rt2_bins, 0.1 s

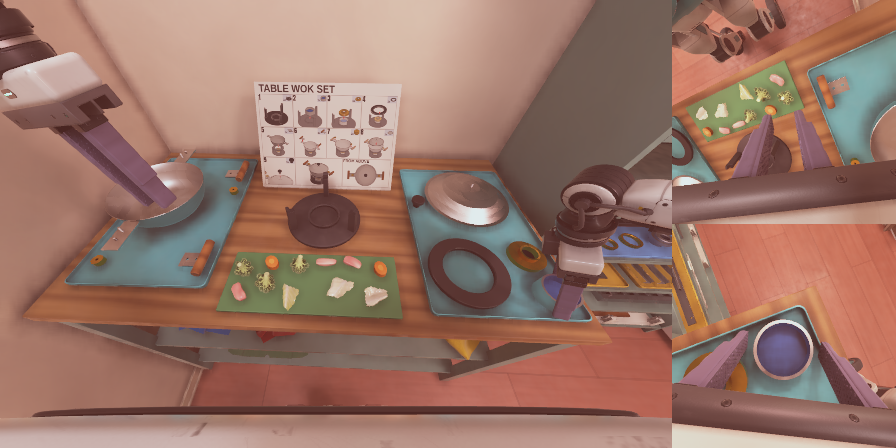R 344 -483 33, -23 -35 -91, -84 54 1, 98. L 395 272 263, -4 -20 -98, 31 93 -20, 30. Base. Head 0 50. Camera 147 0 494, 64 0 -77, 0 -100 0

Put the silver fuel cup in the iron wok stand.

0 128 128 128 128 128 128 139 128 128 128 128 128 128 195 128 128 128 128 128
